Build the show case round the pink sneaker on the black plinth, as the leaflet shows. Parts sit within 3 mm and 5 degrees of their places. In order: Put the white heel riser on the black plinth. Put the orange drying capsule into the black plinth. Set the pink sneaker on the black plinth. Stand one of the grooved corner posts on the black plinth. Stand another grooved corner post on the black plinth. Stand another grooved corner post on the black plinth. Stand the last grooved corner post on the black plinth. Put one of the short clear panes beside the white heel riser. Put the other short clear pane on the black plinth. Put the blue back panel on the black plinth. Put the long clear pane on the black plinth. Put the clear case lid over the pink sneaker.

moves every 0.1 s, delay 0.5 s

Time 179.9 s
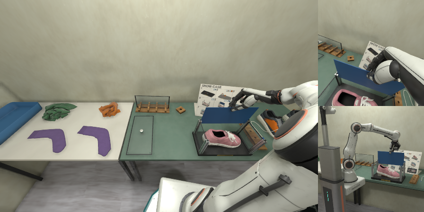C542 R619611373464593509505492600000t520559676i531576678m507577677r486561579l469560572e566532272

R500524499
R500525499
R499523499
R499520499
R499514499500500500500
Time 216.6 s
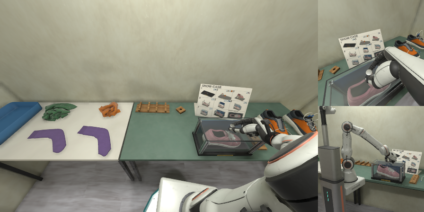C542 R619631353454574548572500570009t522546676i523588678m509564589r485561579l469559572e551528259

hold
R500500499
R499501500t503515496i502483495
R499501500t501505499i501494499
Rt500499500i500501500
Rt500499500i500501500
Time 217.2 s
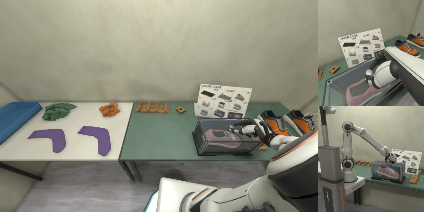C542 R619632353454574548572499570009t522546676i523588678m509564589r485561579l469559572e552528259

Rt500498500i500501500
Rt500498500i500502500
Rt500494500i500505500m500499502r500499502l500499502
Rt499492500i499509499m500499508r500500505l500500504
Rt499493500i499506499m500497510r500499506l501497507
Rm499498510r500499504l501499504
Rm499500508r501496506l501497505
Rm500500503r500497505l501498504
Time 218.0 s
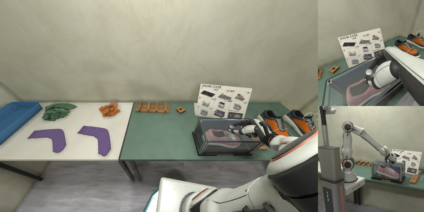C542 R619633353454574548572500570013t522543676i523591679m509564589r485561579l469559572e552528259

Rm500501503r500498505l501498504
Rr500500503l501500503
Rm500501502r500500503
R500499500t500495500i500503500
R500495500t500490500i500509500
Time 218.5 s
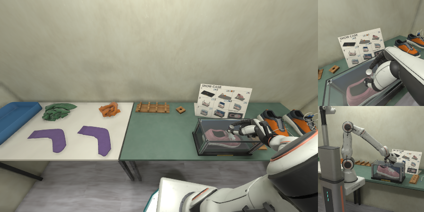C542 R619633353454574548572500570024t522535676i522599678m509561602r486558587l469557580e552528259

R500490500t500485500i499514500
R499483499t500484500i499516500
R499477499
R497471496
R495467492
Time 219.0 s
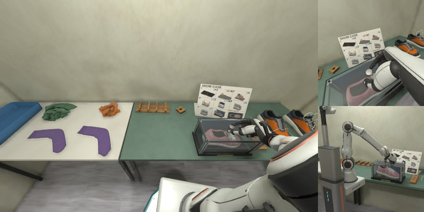C542 R619633353454574548572500570029t521532676i522602678m509562605r486557594l470555585e552528259

R491466486
R488468483
R488474483
R490480486
R494487491
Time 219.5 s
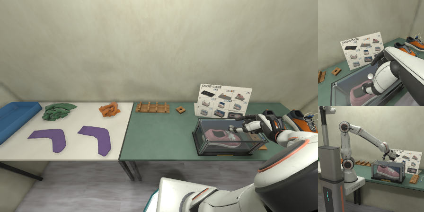C542 R618621352454575548572500569055t521514676i521619678m509562605r486557594l470555585e546528256

R496492495
hold
R500499499
hold
hold
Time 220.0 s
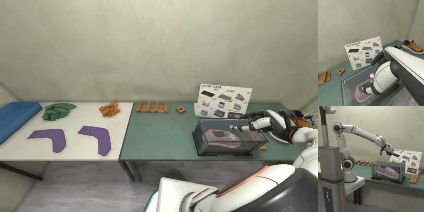C542 R613607344455575549573499569056t521514676i521619678m509562605r486557594l470555585e531530250

R500500500501500500500
hold
hold
hold
hold
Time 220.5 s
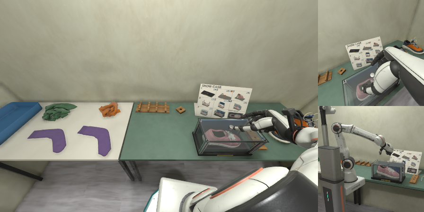C542 R612605343454575548572500569056t521514676i521619678m509562605r486557594l470555585e529530249

hold
hold
hold
hold
hold
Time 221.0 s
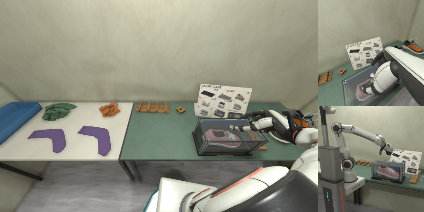C542 R612605343454574549572499569056t521514676i521619678m509562605r486557594l470555585e529530250

hold
hold
hold
hold
hold
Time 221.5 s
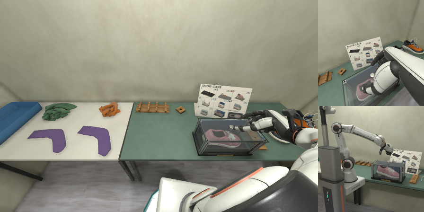C542 R612605343454574549572499569056t521514676i521619678m509562605r486557594l470555585e529530250

done
